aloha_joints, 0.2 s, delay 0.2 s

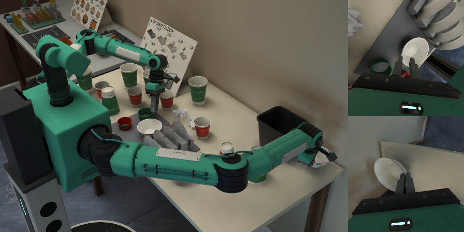R joints 97 60 -106 61 -76 59 76, 743 -587 76, 41 9 -91, -89 -19 -42, 3. L joints 97 34 -97 104 118 -80 5, 490 67 111, -34 -22 -91, -81 -43 40, 18. Torso joints 532. Camera -394 -1207 1191, 50 64 -59, 77 -64 -5
[1.694, 0.587, -1.697, 1.824, 2.063, -1.397, 0.095, 0.17, 1.691, 1.046, -1.852, 1.067, -1.326, 1.023, 1.330, 0.03, 0.532]

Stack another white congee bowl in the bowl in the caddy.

[1.788, 0.495, -1.564, 1.951, 1.984, -1.364, -0.020, 0.21, 1.839, 1.062, -1.822, 1.055, -1.338, 1.214, 1.262, 0.00, 0.533]
